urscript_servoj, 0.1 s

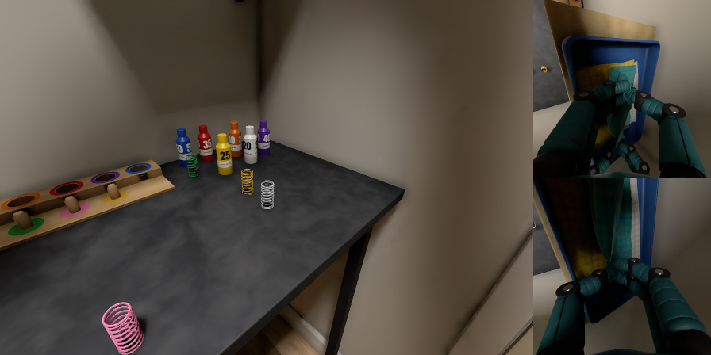R joints 124 43 -47 54 78 -91 12, 681 -88 504, 54 29 -79, 70 36 62, 0, tips 0 -15 142, 12 -4 142, -12 -5 144. L joints 147 29 -87 53 -93 101 77, 612 26 502, 54 29 -79, 70 36 61, 0, tips 0 13 143, 12 3 143, -12 2 145. Torso joints 431. Base. Head -14 29. Camera 191 -22 233, 85 -22 -48, -25 -97 0
servoj([2.1728, 0.7523, -0.8265, 0.9475, 1.3678, -1.5859, 0.2078]) # right
rq_move(255) # right
set_thumb([0.000, -0.015, 0.142]) # right
set_index([0.012, -0.004, 0.142]) # right
set_middle([-0.012, -0.005, 0.144]) # right
servoj([2.5676, 0.5029, -1.5230, 0.9206, -1.6197, 1.7557, 1.3442]) # left
rq_move(255) # left
set_thumb([0.000, 0.013, 0.143]) # left
set_index([0.012, 0.003, 0.143]) # left
set_middle([-0.012, 0.002, 0.145]) # left
set_torso([0.431])
set_base([0.000, 0.000, 0.0000])
set_head([-0.2479, 0.4994])

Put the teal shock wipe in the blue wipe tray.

servoj([2.1749, 0.7533, -0.8263, 0.9503, 1.3698, -1.5948, 0.2102]) # right
set_thumb([0.000, 0.007, 0.131]) # right
set_index([0.012, -0.018, 0.134]) # right
set_middle([-0.012, -0.023, 0.132]) # right
servoj([2.5687, 0.5077, -1.5196, 0.9327, -1.6162, 1.7577, 1.3542]) # left
set_thumb([0.000, -0.011, 0.129]) # left
set_index([0.012, 0.017, 0.135]) # left
set_middle([-0.012, 0.023, 0.132]) # left
set_base([0.000, 0.000, -0.0002])
